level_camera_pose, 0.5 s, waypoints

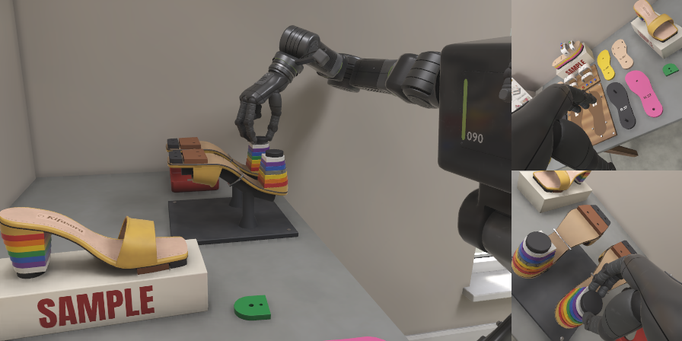R 13 177 927, -2 100 -1, -86 -2 -52, 28, tips 15 25 124, 24 69 125, 6 69 125, -10 40 60, -21 40 54. L 273 27 383, 0 100 0, 94 0 33, 96, tips 15 12 123, 21 -106 124, 4 -106 125, -13 -107 122, -28 -104 102. Base. Camera 343, 0 27 96, 100 -1 0
R503544482498600499414498448028t500500500i500500500m500500500r500500500l500500500 L568507346500600500594500533096t500500500i500500500m500500500r500500500l500500500 B500500500

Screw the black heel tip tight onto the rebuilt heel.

R503544481499600501413498550014t502510498i499494498m501495498r499502497l500501498
